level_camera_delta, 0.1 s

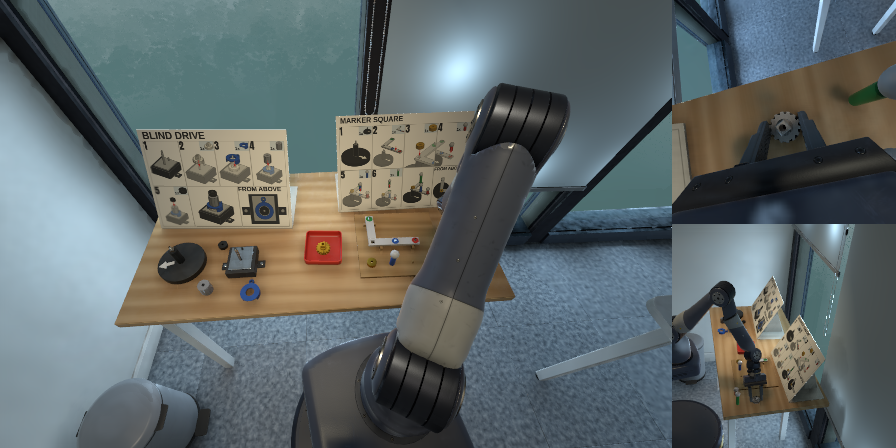R 399 703 474, 48 87 6, 11 1 -99, 41. Head -14 52. Camera 720, 0 79 61, 100 0 0

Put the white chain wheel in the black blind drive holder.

R500491501500500500491
